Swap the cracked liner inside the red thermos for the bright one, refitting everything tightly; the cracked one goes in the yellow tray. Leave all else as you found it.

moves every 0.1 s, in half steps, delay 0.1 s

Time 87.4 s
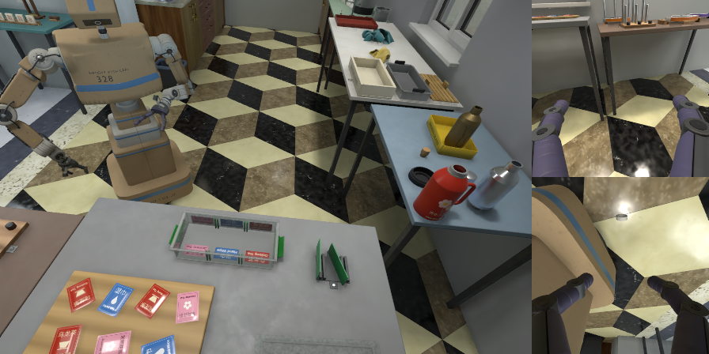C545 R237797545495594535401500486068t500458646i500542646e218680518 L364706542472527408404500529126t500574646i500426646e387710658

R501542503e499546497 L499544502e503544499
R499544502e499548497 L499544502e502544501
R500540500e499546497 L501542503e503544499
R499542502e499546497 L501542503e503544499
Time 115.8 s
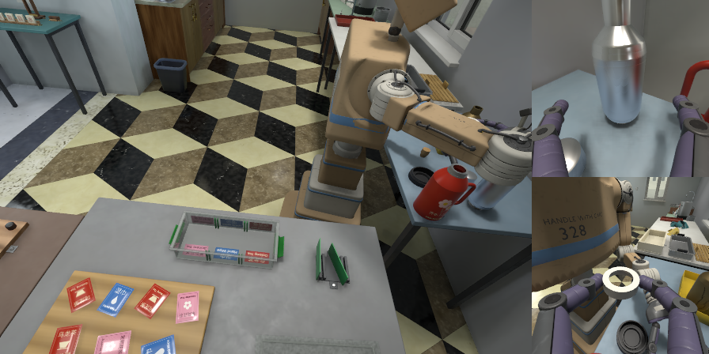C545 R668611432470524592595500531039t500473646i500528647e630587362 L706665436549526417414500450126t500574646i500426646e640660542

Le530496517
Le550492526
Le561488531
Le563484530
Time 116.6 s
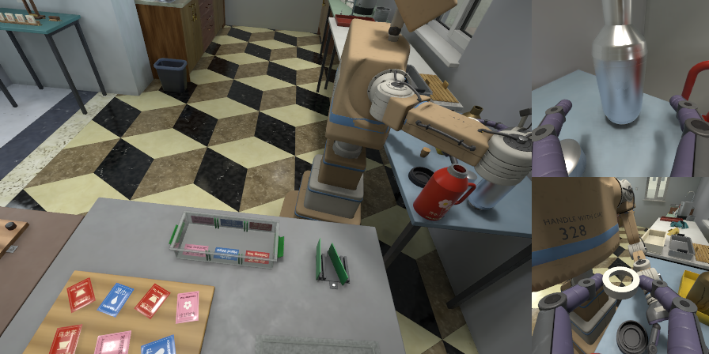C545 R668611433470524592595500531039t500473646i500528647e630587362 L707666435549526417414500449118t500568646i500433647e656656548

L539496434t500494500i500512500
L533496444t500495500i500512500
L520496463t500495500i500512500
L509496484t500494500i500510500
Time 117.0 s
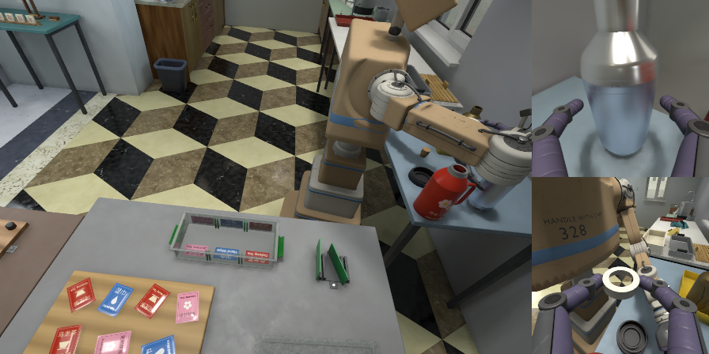C545 R668611432470524592595500531039t500473646i500528647e630587362 L715666422549525417414500450093t500557646i500447647e660651535

Lt500493500i500505500
Lt500492500i500499500
Lt500495500i500513499
Lt500481499i500537493
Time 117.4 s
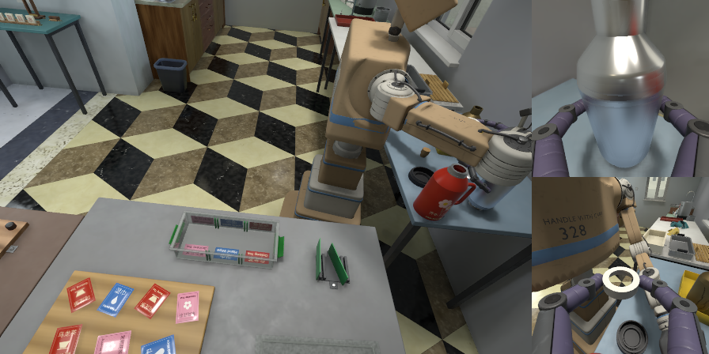C545 R668611432470524592595500531039t500473646i500528647e630587362 L716666420549526417414500450083t500552646i500453647e661649532

Lt500468496i500556482
Lt500462494i500555480
Lt500457491i500556478
Lt500460493i500552481
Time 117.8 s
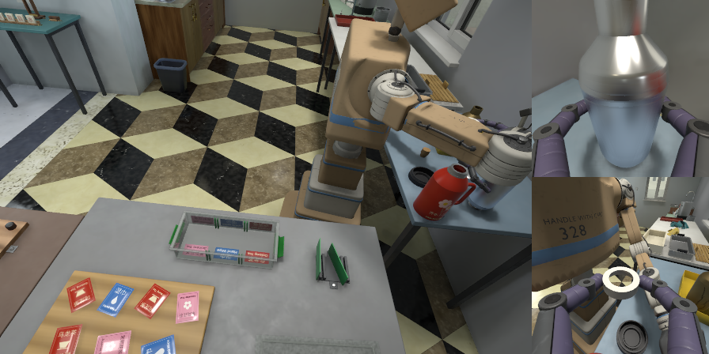C545 R668611432470524592595500531039t500473646i500528647e630587362 L716666420549526417414500450078t500552646i500457646e661649532

Lt500463494i500549483
L499492502t500466495i500547485
L499480502t500468496i500545487
L498456504t500469496i500544487
L489438510i500543488
L462440533500504500500
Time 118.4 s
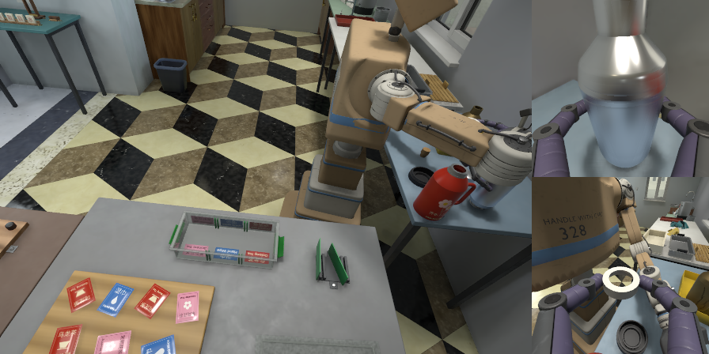C545 R668611432470524592595500531039t500473646i500528647e630587362 L716662420549526417414500450078t500552646i500457647e661649532

L431452557498510499500t500470496
L415476574498512499500
L407490579498512499500
L404496580500512500500e464528587
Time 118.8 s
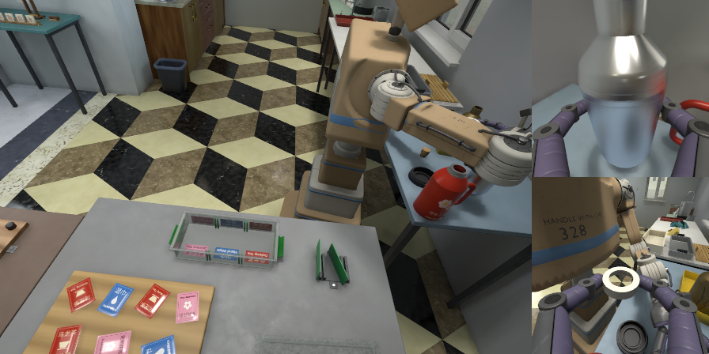C545 R668611432470524592595500531039t500473646i500528647e630587362 L702653432544526414411500455078t500552646i500457647e656656548

L405496579499512502500e466520588
L407498579499512502500e464514587
L412500573500512500500t500470497i500542489e461510581
L432504556498510499500e468504563
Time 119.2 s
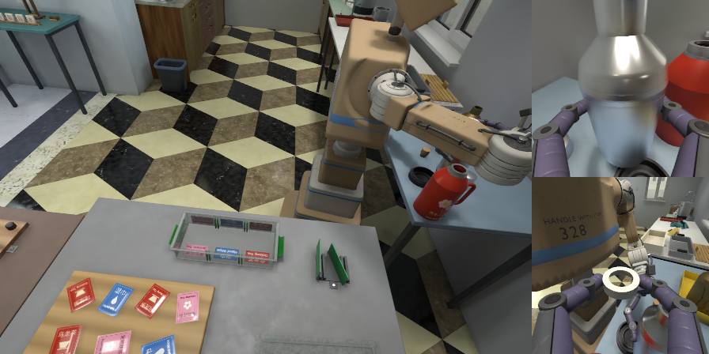C545 R668611432470524592595500531039t500473646i500528647e630587362 L686653445538526411408500461078t500552646i500457647e650659561

L456506536e478502541
L479504517e491500520
L491500507500502500500e499498506
hold
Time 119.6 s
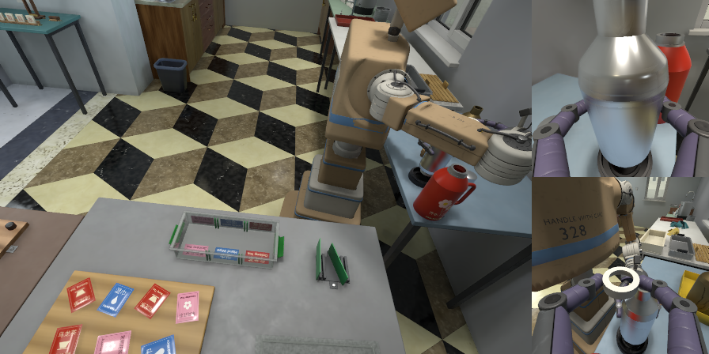C545 R668611432470524592595500531039t500473646i500528647e630587362 L676655454534525409406500465078t500552646i500457647e644660571

hold
L500510504502500501500
R498498506 L501522507
R503506519 L501534507501500503500
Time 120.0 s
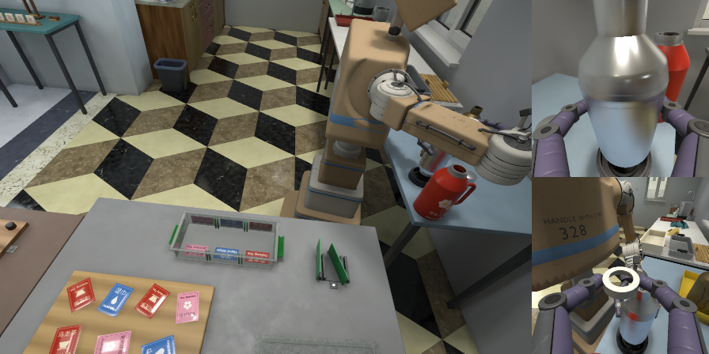C545 R668611432470524592595500531039t500473646i500528647e630586362 L676655454533526409406500466078t500552646i500457647e644660571

R509514534498498499500 L499534506
R516520548 L498530504
R518524554498496499500 L498522504
R517526555 L497512501
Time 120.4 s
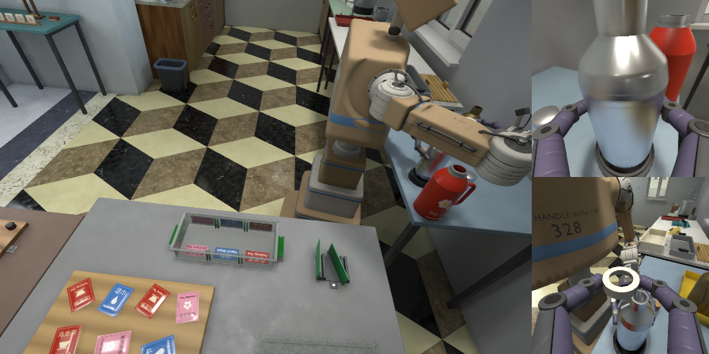C545 R670614438468525592595500533039t500473646i500528647e634589364 L676663454533527409406499466078t500552646i500457647e643660573

R517526555498498499500
R516524553498498499500
R515520546
R508510527
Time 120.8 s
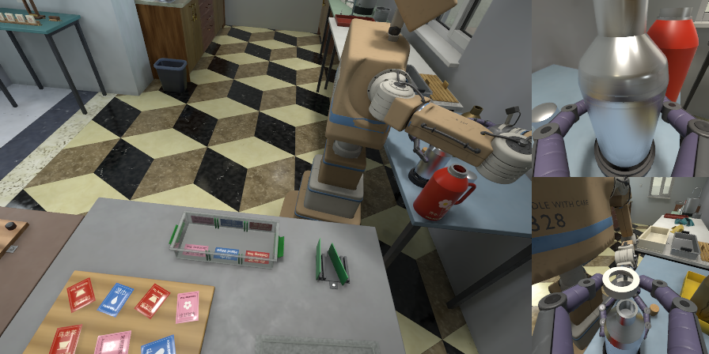C545 R674620449466526591594500535039t500473646i500528647e641594370 L676665454533527409406499466078t500552646i500457647e642660573

R502502512
hold
R497498501
hold
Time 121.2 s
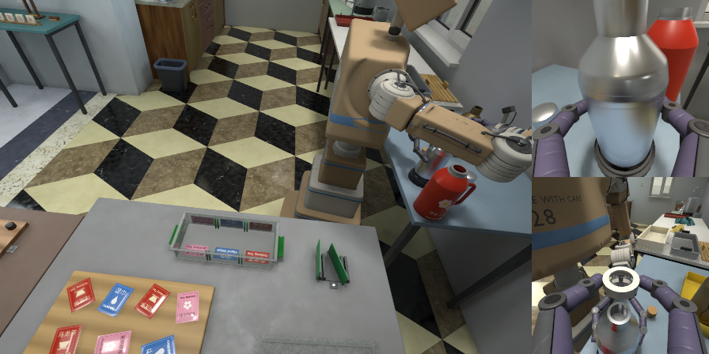C545 R676622452466526590594500535039t500473646i500528647e643595372 L676665454533527409406499466078t500552646i500457647e642660573

R497512501
R498530499
R498544499
R498548499
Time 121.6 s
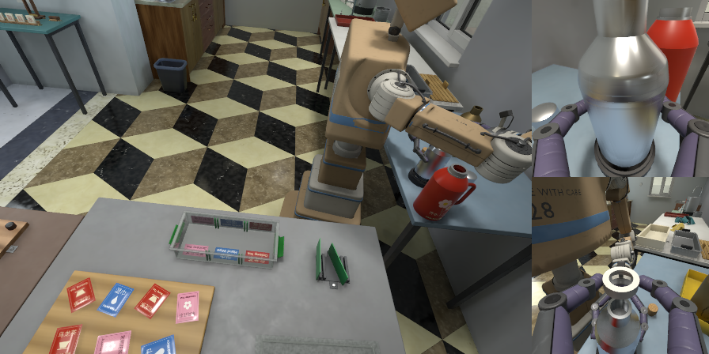C545 R676626452466526591594500535039t500473646i500528647e643596372 L676665454533527409406499466078t500552646i500457647e642660573

R498544499
R497534501498500499500
R497520501
hold
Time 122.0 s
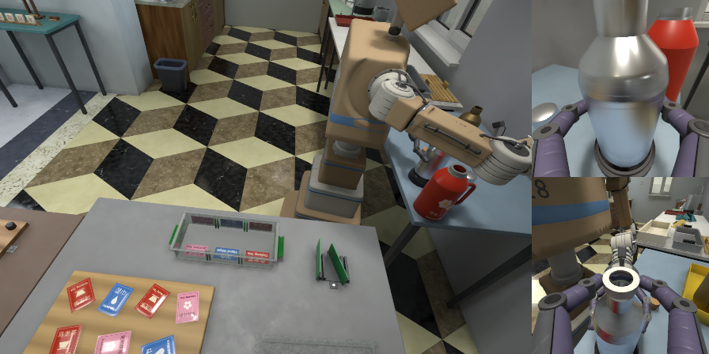C545 R676635451466526590594500535039t500473646i500528647e644599374 L676665454533527409406499466078t500552646i500457647e642660573

R497498503
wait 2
R497500503
R497506503
R497510503
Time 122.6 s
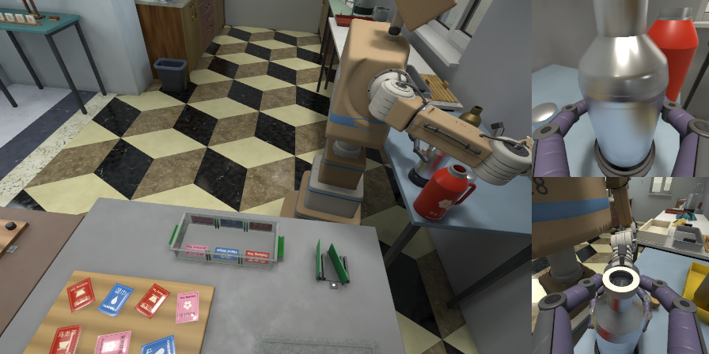C545 R676635451466526590594500535039t500473646i500528647e644599374 L676665454533527409406499466078t500552646i500457647e642660573

R498510504
R498508504
hold
hold
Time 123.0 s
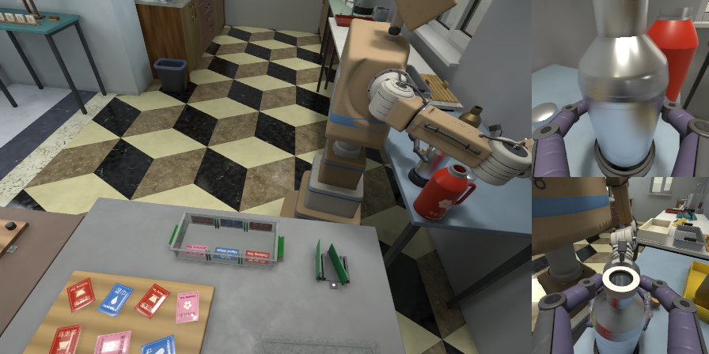C545 R676637452466526590594500535039t500473646i500528647e644600375 L676665454533527409406499466078t500552646i500457647e642660573

hold
R497502501t500511497i500483495
R497508501t500515496i500477493
R497510501t500516495i500476492
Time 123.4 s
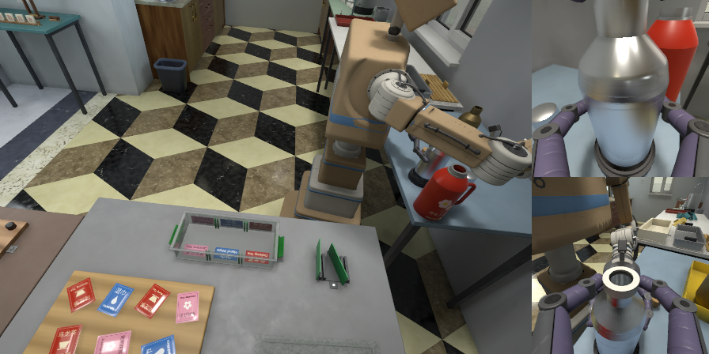C545 R676638451466526590594500535039t500473646i500528646e644600375 L676665454533527409406499466078t500552646i500457647e642660573

R497510501
hold
hold
hold
R498500504t500508498i500488497 L499500502t500485500i500522497
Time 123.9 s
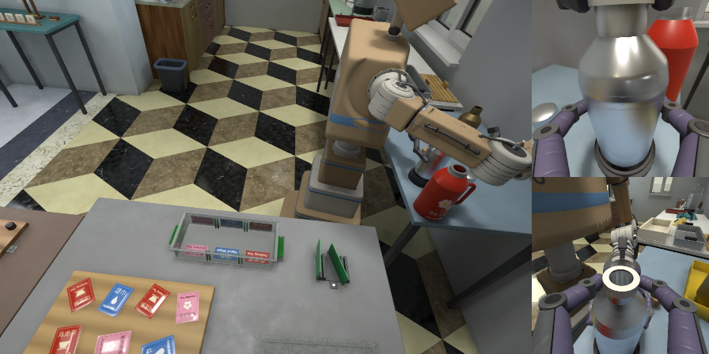C545 R676639451466526590594500535038t500473646i500528646e644601375 L676665454533527409406499466078t500552646i500457647e642660573

R497498503t500499500i500499500 Lt500501500i500500501
R497498503t500498500i500502500 Lt500502500i500498500
R497496501498500499500t500496500i500504500 Lt500504500i500496500
R498488504491500496500t500490500i500510500 Lt500508500i500487500
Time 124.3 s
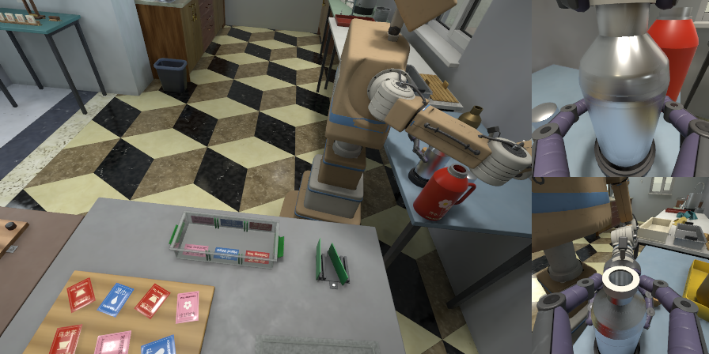C545 R676639451466526590594500535042t500471646i500530646e644601375 L676665454533527409406499466083t500555646i500455647e642660573

R497476503481498488500t500476500i500522500 L499502502t500521499i500475499
R497456503468488464500t500468500i500531500 L495520507499500497500t500517500i500477500
R495440502457476438500t500466500i500533500e503390499 L493542512497500497500t500508500i500485499
R493442497461458420500t500479500 L490562518494500498500
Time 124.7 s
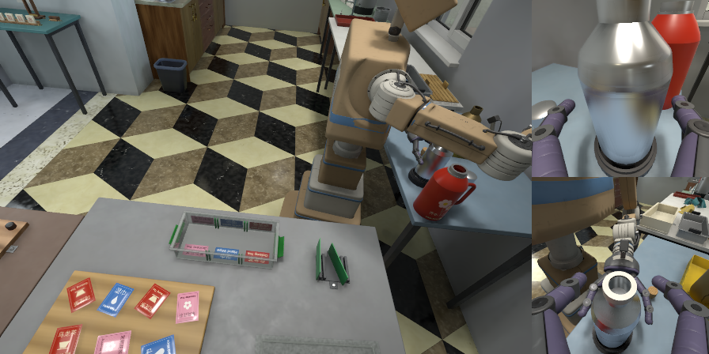C545 R676634451468546583591491541094t500444646i500554647e644595374 L676668455533526409406500466126t500574646i500431647e641660573

R490456489468442412500 L489576521493500497500
R490474478472428414500 L489584521493500497500
R489486471471422420500 L489578519494500498500
R485492463468414427500 L491566516494500498500e493502501
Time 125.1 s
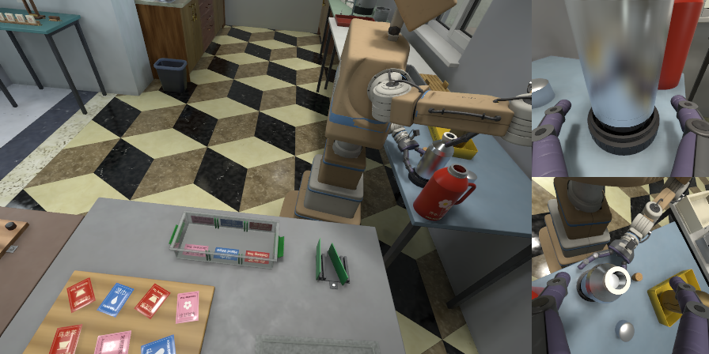C545 R675628447477579557550459576126t500428646i500571647e643572376 L674683458533521408406500466126t500572646i500429647e636660577

R482494457464408437500 L493548512
R479496452462406447500 L495524507
R481496448459402454500e476424540 L497506503
R480496446461398464500e467422540
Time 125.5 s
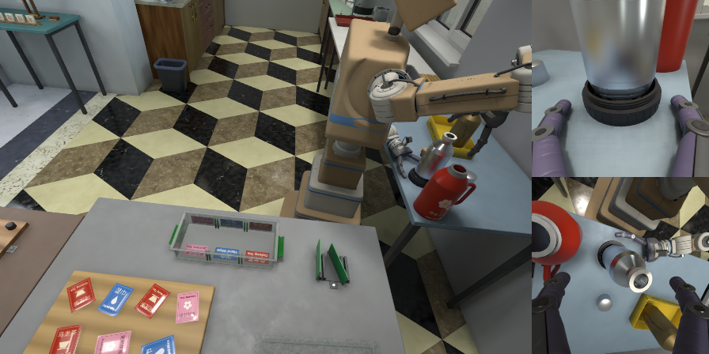C545 R672627437490597524476474594126t500428646i500571647e639556382 L673692460533519408406500466126t500572646i500429647e634661577

R478496440466392472500e464436528
R479498438479390484500e465464500
R480498437491386492500e464484478
R482500440498386499500e466496468
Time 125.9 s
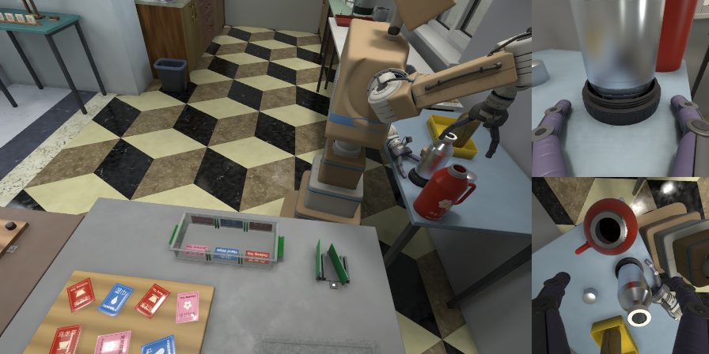C545 R668627424500600501415500552126t500428646i500571647e632543386 L673692461533519408406500466126t500572646i500429647e634661577

R484504445500382500500e470500469
R486510457498384499500e481508474
R489514469498384499500
R491520481498382499500
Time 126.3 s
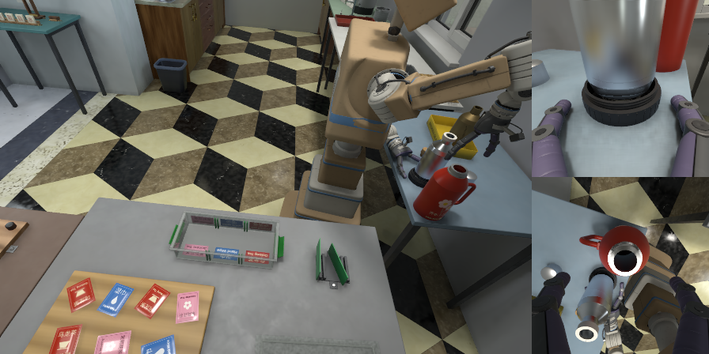C545 R665629414500600500404500473126t500428646i500571647e626543379 L673692460533519408406500466126t500572646i500429647e634660577

R496520489500390500500
R497514497500412500500
R497508501500436500500
R497504503498466499500
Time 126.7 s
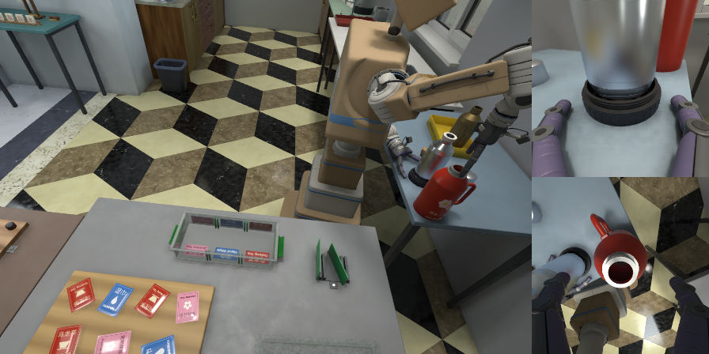C545 R665633411500600500444500417126t500428646i500571647e625545377 L673692460533519408406500466126t500572646i500429647e634660577

hold
R499498502500498500500
hold
hold
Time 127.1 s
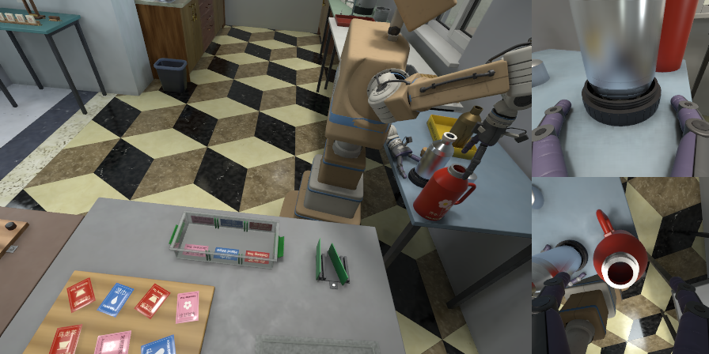C545 R665634412500600500452500412126t500428646i500571647e626546377 L673692460533519408406500466126t500572646i500429647e634660577

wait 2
R497496503
L500498500
R497496503
hold
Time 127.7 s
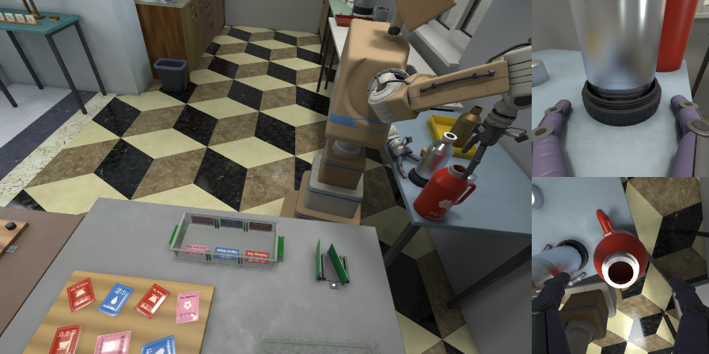C545 R665633412500600500452500412126t500428646i500571647e626546377 L673692460533519408406500466126t500572646i500429647e634660577

hold
R496514500 L501498492
R494532499 L505498485
R496552500e520524494 L505498478
R497566501501500498500e526530496 L505496478
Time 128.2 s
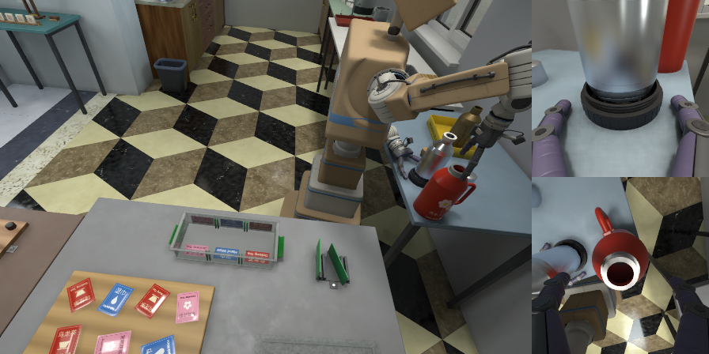C545 R664637412500600500452500412126t500428646i500571647e627547377 L674692459533519408406500466126t500572646i500429647e635661575

R497568501 L505496483
R497560501 L504496486498498499500
R497548501 L501496492
R498536504
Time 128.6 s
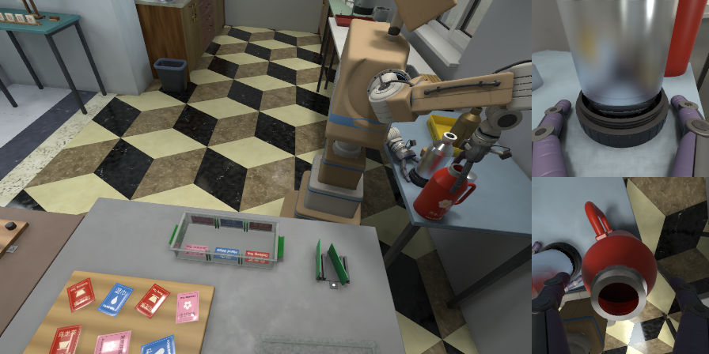C545 R664650411500600500452500412126t500428646i500571647e632554376 L675692455534519408406500466126t500572646i500429647e636662571

R498520504
hold
R497498501
hold
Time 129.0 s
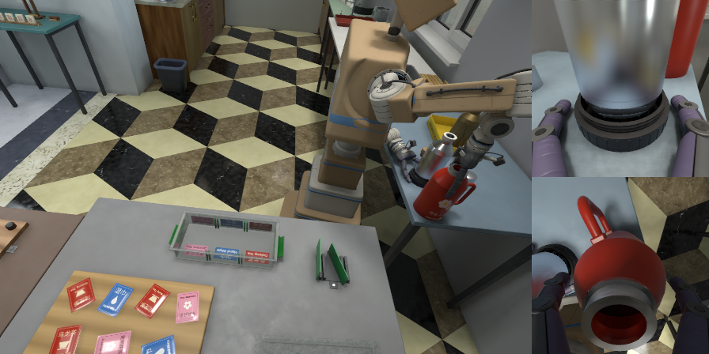C545 R664656412500600500452501412126t500428646i500571647e635557375 L675692454534519408406500465126t500572646i500429647e635662570

Rt500506500i500494500 Lt500494500i500506500
Rt500512500i500488500 Lt500488500i500512500
Ri500489500 Lt500488500i500512500
Rt500509499i500489499 Lt500491500i500511500
Rt500501500i500489500 Lt500501500i500511500
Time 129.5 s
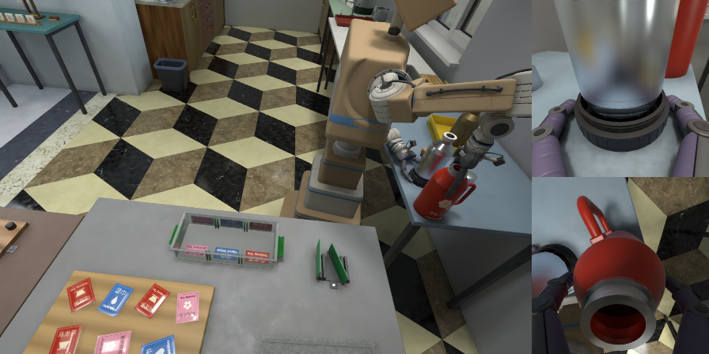C545 R664656412500600500452501412106t500438647i500561647e635557375 L675692454534519408406500465106t500562646i500439647e635662570

Rt500501502i500490502 Lt500499502i500511502
Rt500518503i500468500 Lt500481503i500533500
Rt500537501i500449493 Lt500463500i500552492
R497496501t500542498i500444489 Lt500459498i500557488
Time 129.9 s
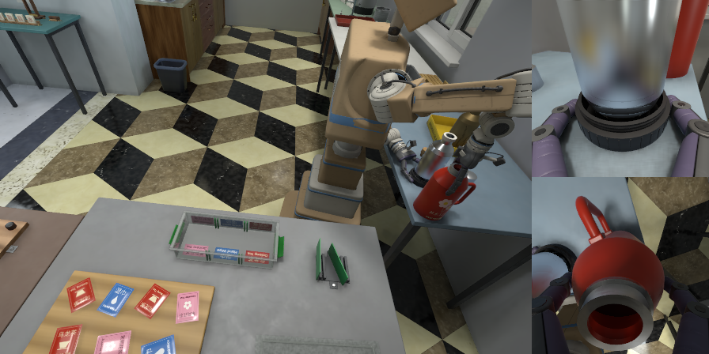C545 R664656412501600500452501412102t500438647i500556647e634557375 L676692454534519408406500465101t500562647i500444647e636662571

R497482501t500542497i500441485 Lt500458497i500560485
R497464501500498500500t500543495i500440485 Lt500458496i500561485
R499436502500484500500
R498414504498464499500
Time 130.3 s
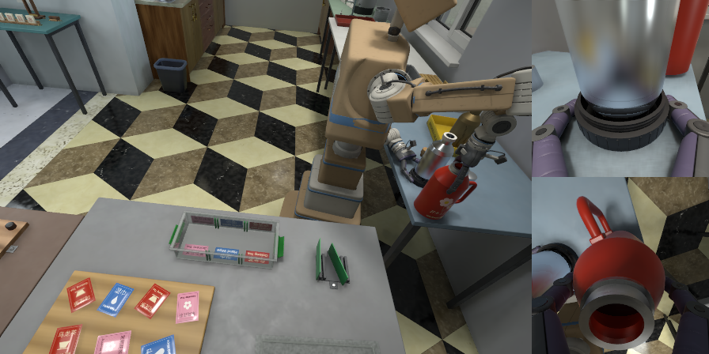C545 R664653411501600501452501412099t500440647i500556647e633555375 L675692454534519408406500465099t500560647i500444647e635662571

R502390510498440499500e461438520
R504374517499422502500e458430532
R508370532499422502500e464430548
R512372547500430500500
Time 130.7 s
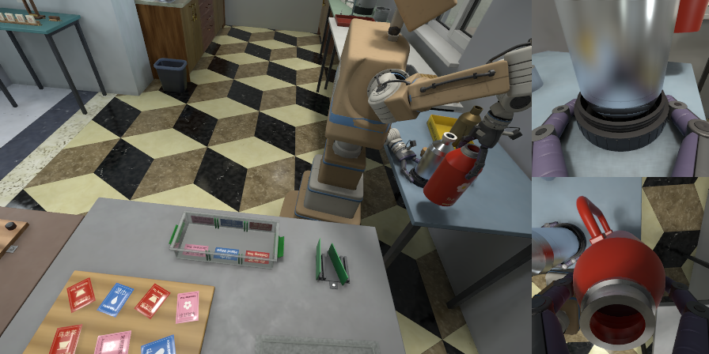C545 R665632413501600500488500401099t500440646i500556647e625544378 L675692454534519408406500465099t500559647i500444647e635662570

R515374557500438500500
R515376561499440502500
R518392573497438501500
R522414590500436500500
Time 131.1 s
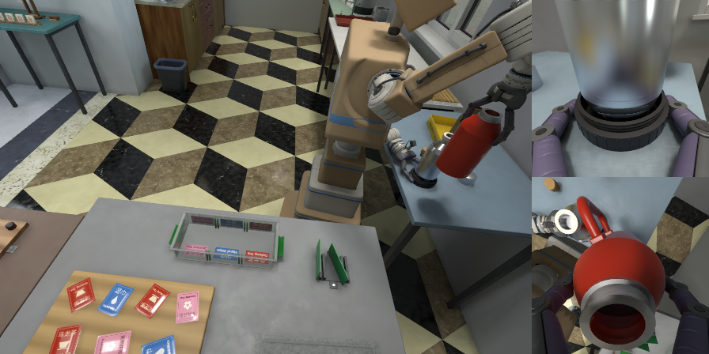C545 R667607423500600500534500406099t500441646i500556647e620531392 L675692454534519408406500465099t500559647i500444647e635662570

R528448606500438500500
R532480612500442500500
R528498597500454500500
R517502571501468498500
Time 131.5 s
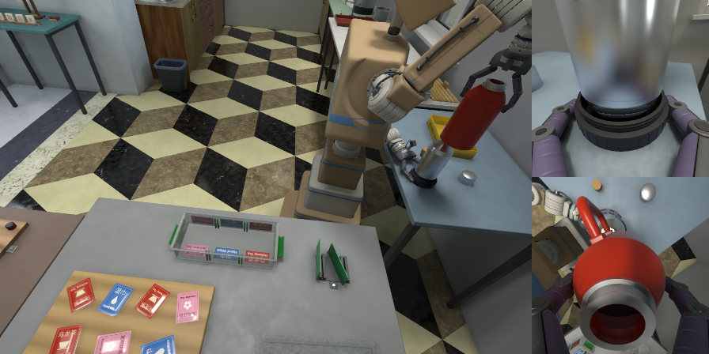C545 R673595443500600500570500429099t500441646i500556647e622526413 L675692454534518408406500465099t500560647i500444647e635662570

R506500537501484498500
hold
hold
R499498497
